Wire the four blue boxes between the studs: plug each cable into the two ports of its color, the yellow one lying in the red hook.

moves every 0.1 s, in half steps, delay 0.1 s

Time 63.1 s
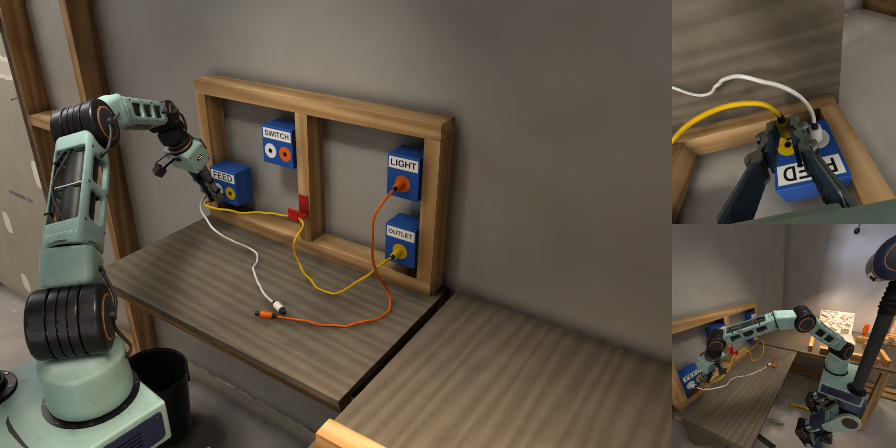C527 R414662612527589537419501559016e387581501

R512502513
R509498516
R513500518
R519498518500500500500
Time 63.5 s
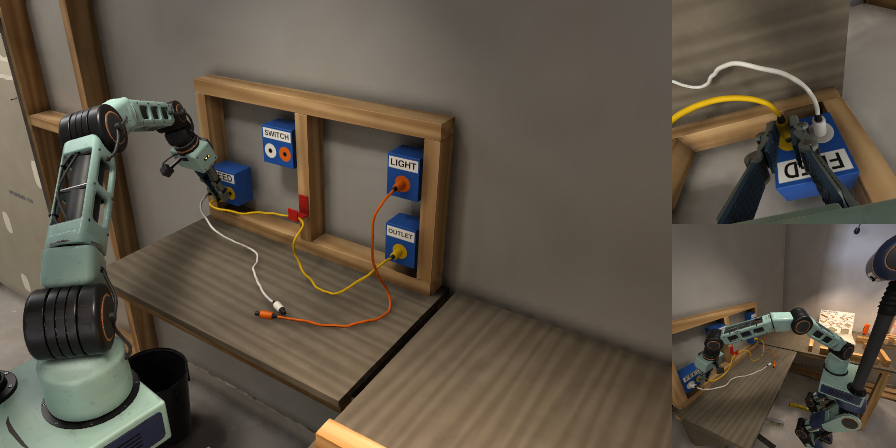C527 R417663615527589537419501559016e389584503

R525498521
R527498521
R534498526
R530498521
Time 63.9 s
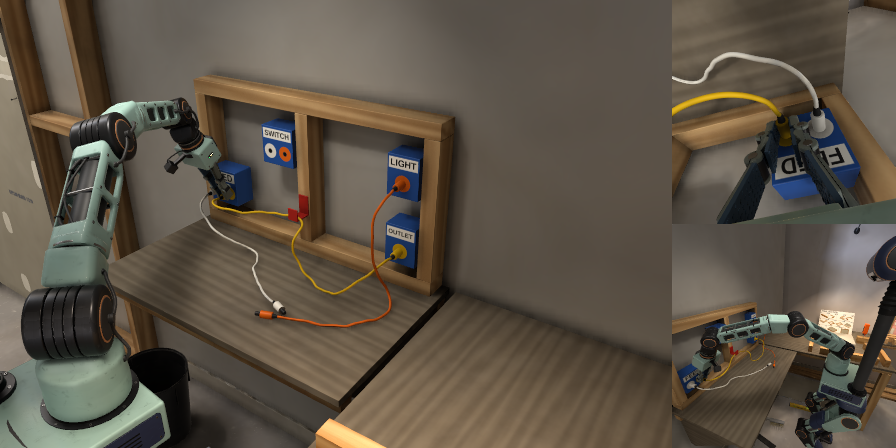C527 R419663618526590535419500558016e393590507

hold
hold
R518500513
R510502507
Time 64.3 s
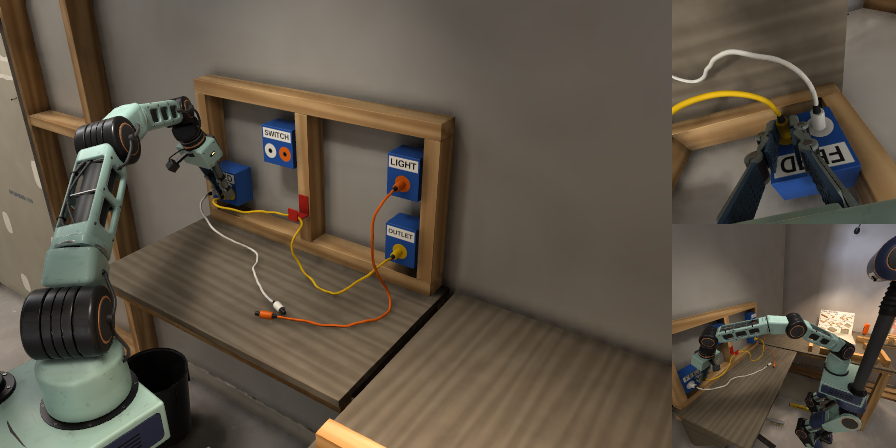C527 R419663618525590535419500558016e393590507

R504502502
R502502496
R500502494
hold
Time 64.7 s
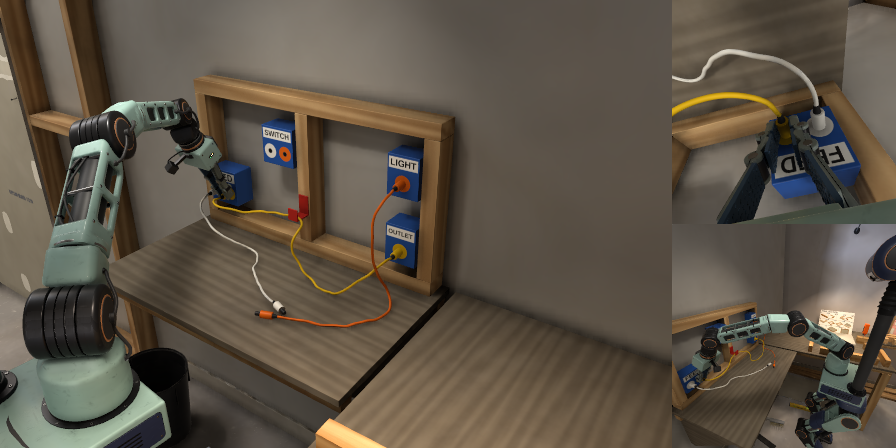C527 R419663617527589537419500558016e391586505

hold
R500500500500500500500
hold
hold
hold
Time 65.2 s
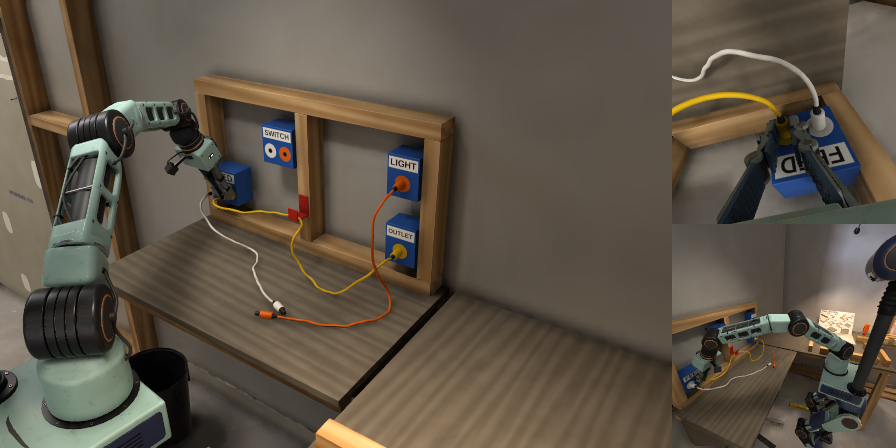C527 R419663617527589538419500558016e391586505

R499500499500500500519
hold
hold
hold
R500498500
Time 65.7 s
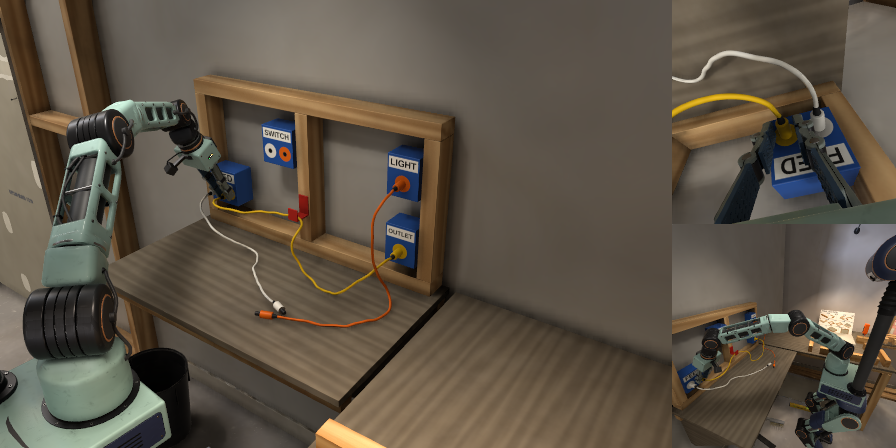C527 R419663617527589537419500558035e391586505

R496482493500502500500
R492464483499504499500
R491448467499514499500
R492444453500524500500
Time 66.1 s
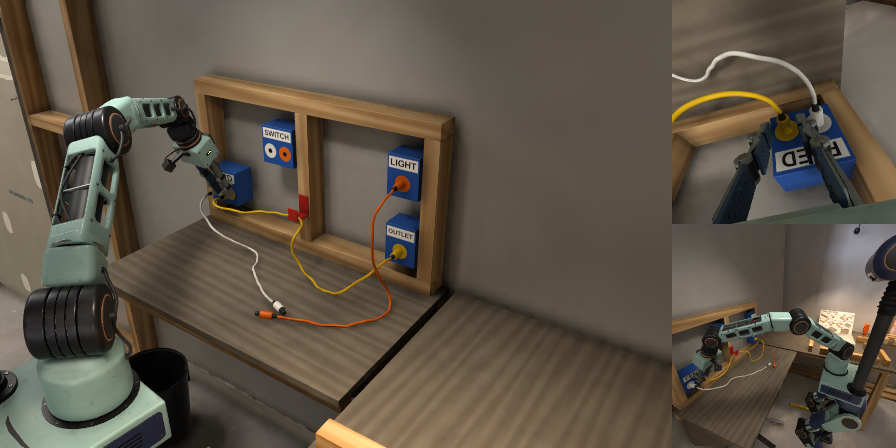C527 R418659616528589537420501559035e390584503

R502456443500532500500
R514476438500536500500
R523496436500538500500
R525506436500538500500
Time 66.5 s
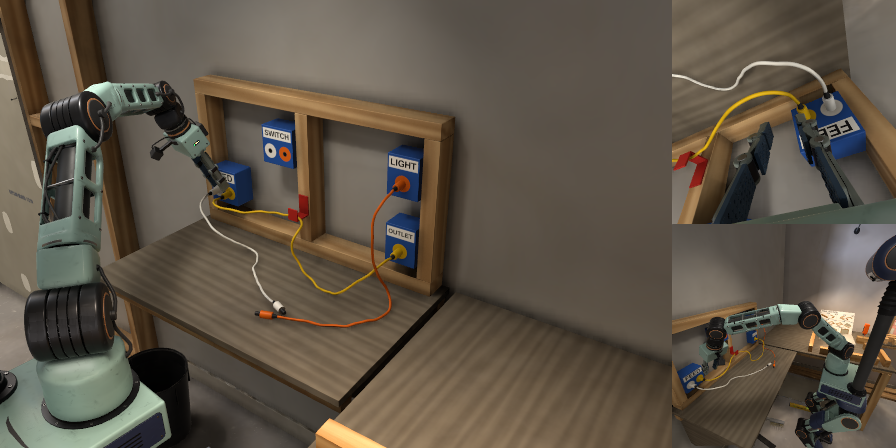C527 R419650604535589530435500576035e385575497

R527514437499536501500
R528516439497536500500
R529516440499538499500
R529516440499538499500
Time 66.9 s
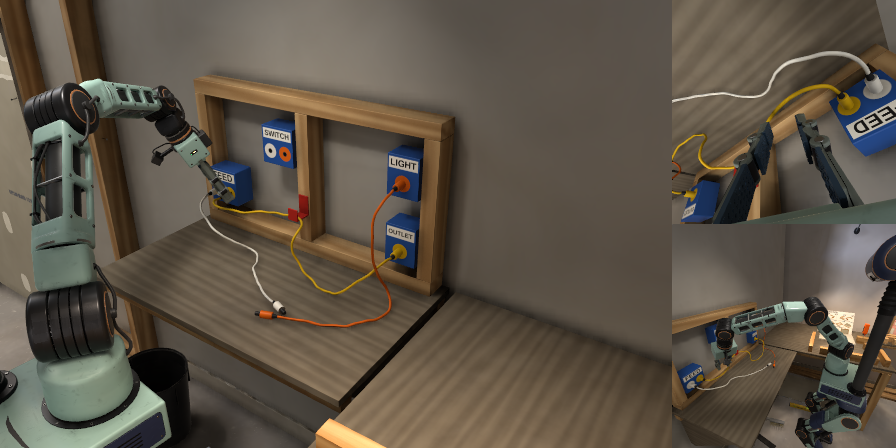C527 R426653588543589518461500592035e380571492

R529516440500536500500
R529516440500536500500
R528516439499536499500
R531518439499538499500
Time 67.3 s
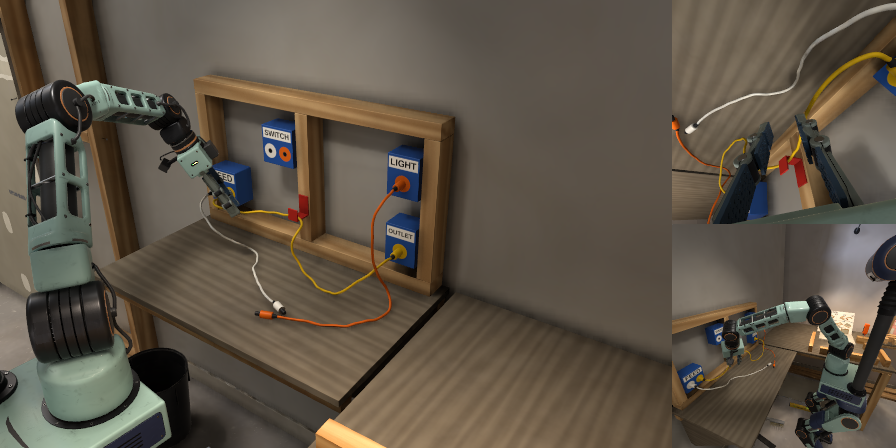C527 R432656577546589507485500599035e379570490

R531516439500538500500
R531516439500536500500
R531516439500536500500
R531516439497538500500
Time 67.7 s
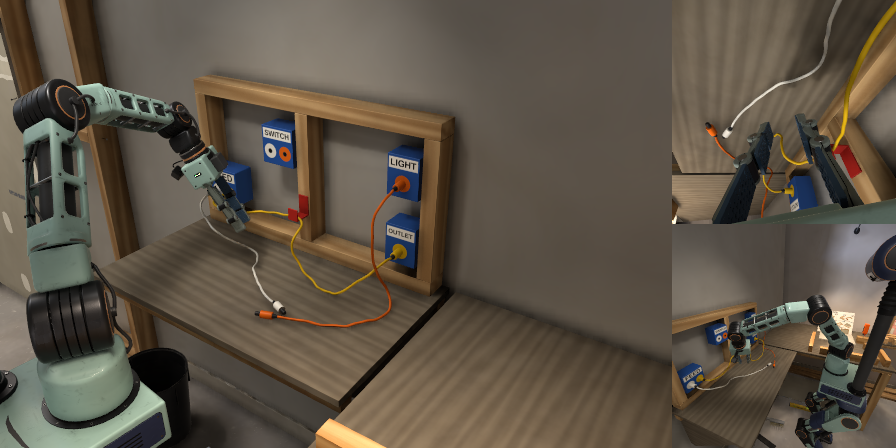C527 R440660562546588492516500599035e379570490

R532516440497538500500
R532518440500536500500
R531516439500536500500
R531516439500536500500
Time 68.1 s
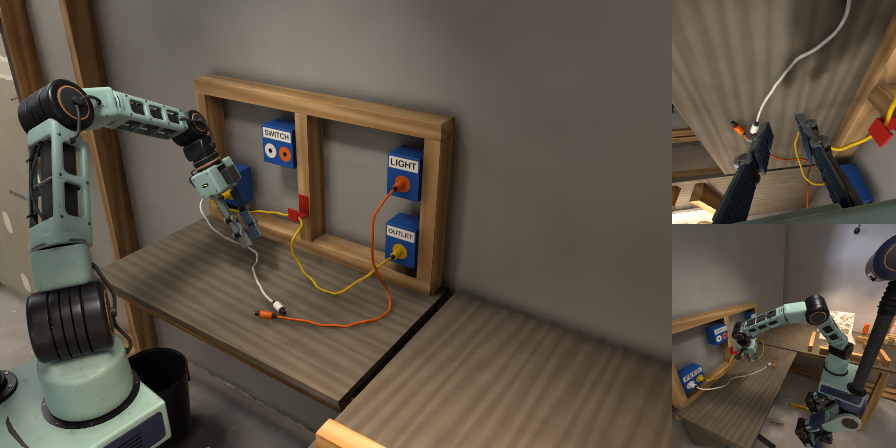C527 R446663551543588481540501592035e380570491

R532520440499536499500
R534522442499536499500
R531530445500536500500
R528536450500536500500
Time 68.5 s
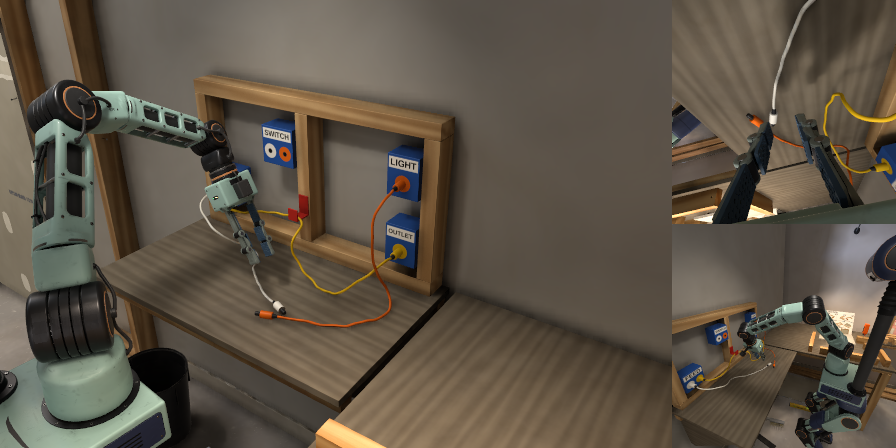C527 R454668538536588469564500577035e383571492

R523540460500532500500
R518542472500526500500
R513540482500520500500e510530526
R507534490500514500500
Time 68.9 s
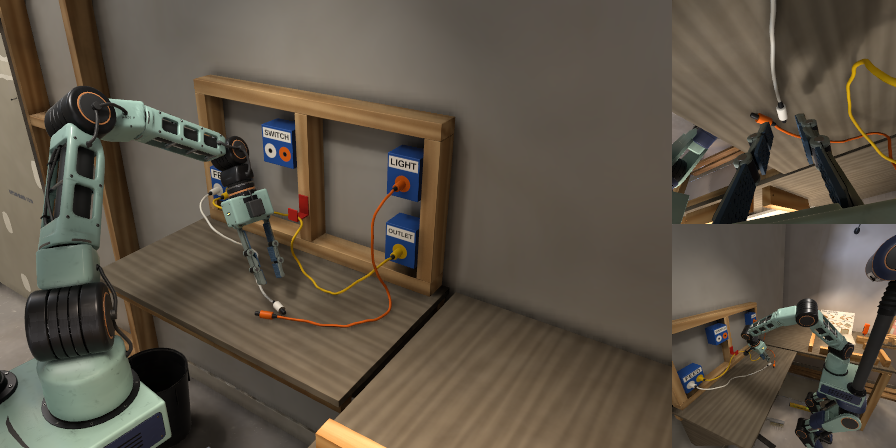C527 R459676529528588461581500559035e388575497

R502520496500508500500
R501508499
hold
hold
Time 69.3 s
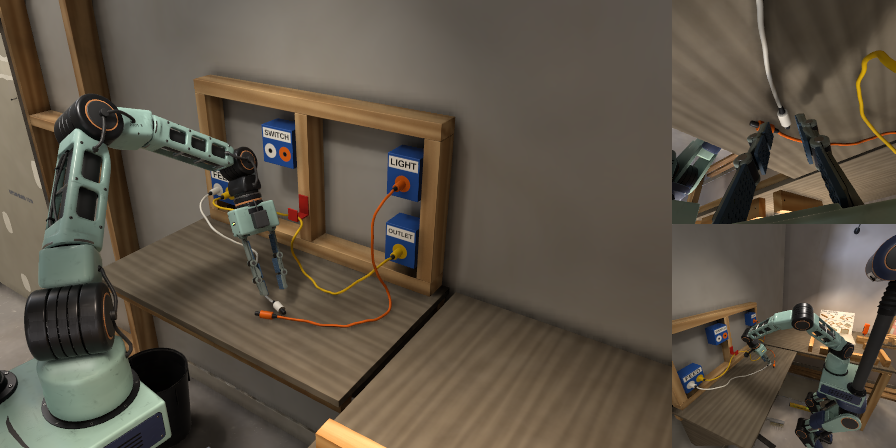C527 R460681528525588459585501553035e389579500

R506512497
R512524492
R513530488
R510530488
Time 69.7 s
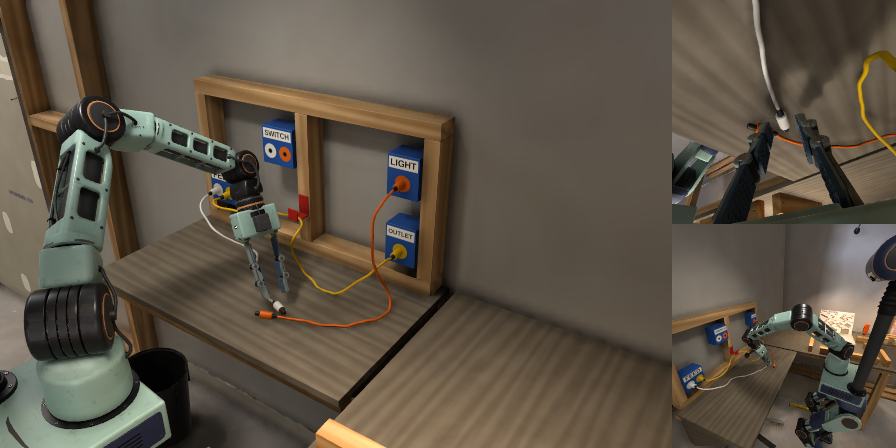C527 R461684527525588459585501553035e389580501

R508524488
R506518492
hold
hold
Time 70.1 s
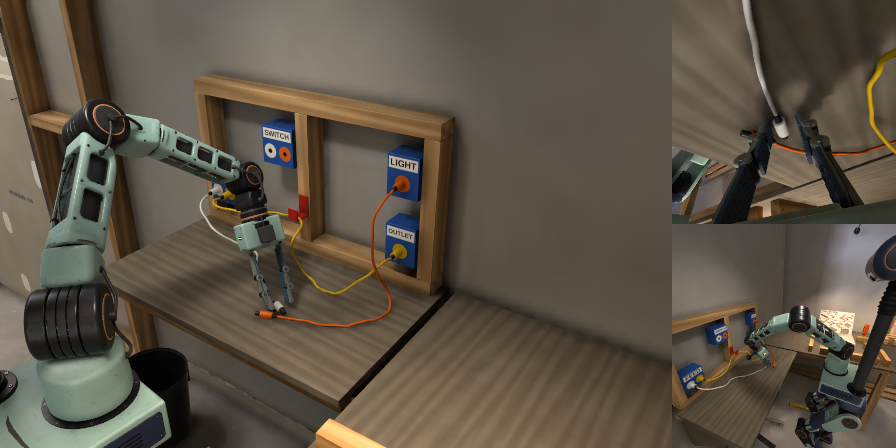C527 R463689525525588459585501553035e391582502

R500500500
hold
R500500500500500500464
hold
hold
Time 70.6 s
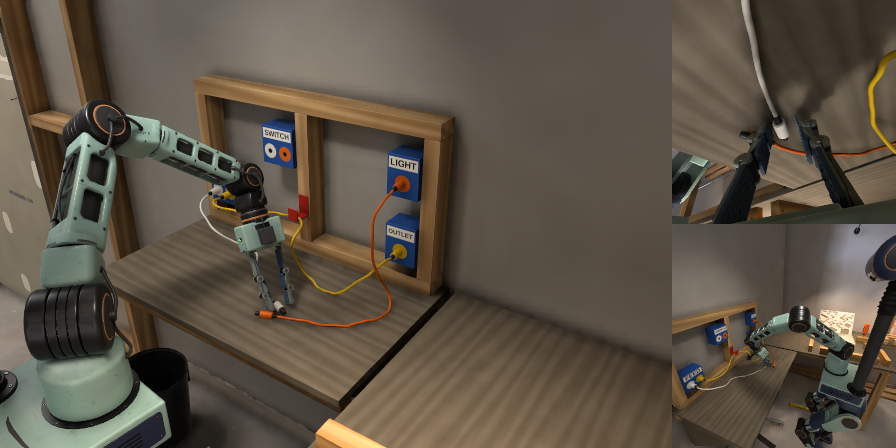C527 R463689524525588459585501553033e391582503

hold
hold
hold
R500496500
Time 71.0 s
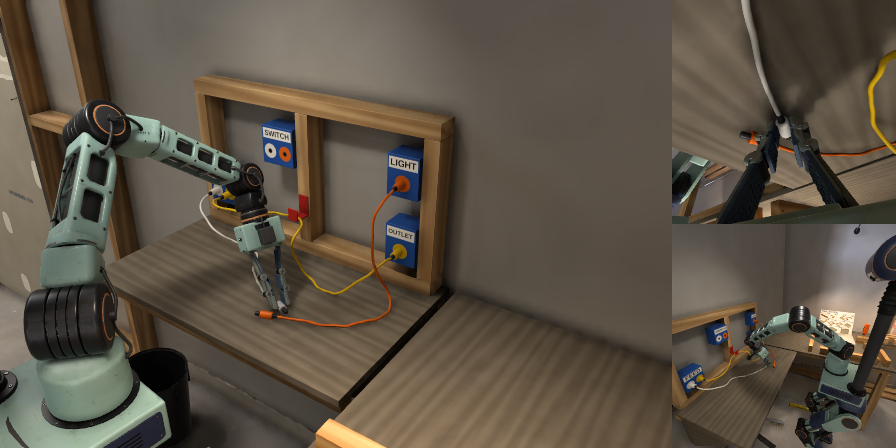C527 R463689524525588459585501553016e391582503

R500476500500494500500
R499452499500486500500
R497436500500476500500
R494432503500468500500
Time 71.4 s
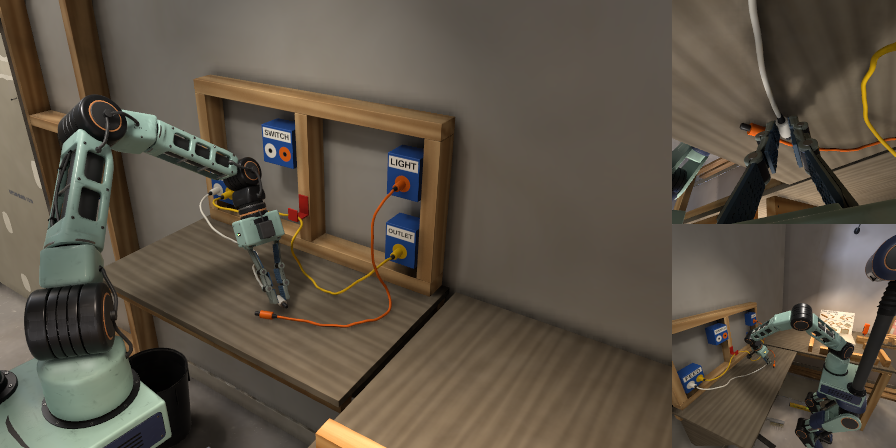C527 R463684524527588461582500558016e389578500

R493432507499464501500
R492432512499464501500
R489436521500462500500
R486440526499462499500
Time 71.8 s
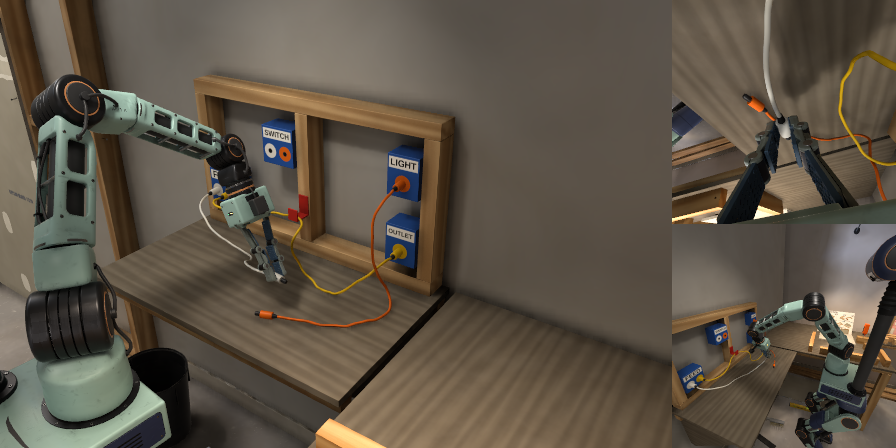C527 R462667526537588471561501579016e385564486

R486444532499462499500
R484446539500462500500
R483452543500462500500
R480458549500462500500
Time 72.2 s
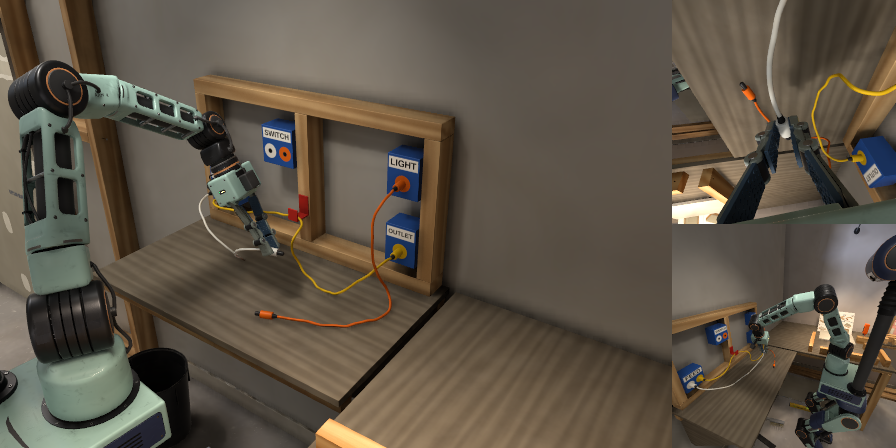C527 R459657533543588481539500592016e384559479

R478462550500462500500
R479462552500462500500
R479464552500462500500
R479464552500462500500
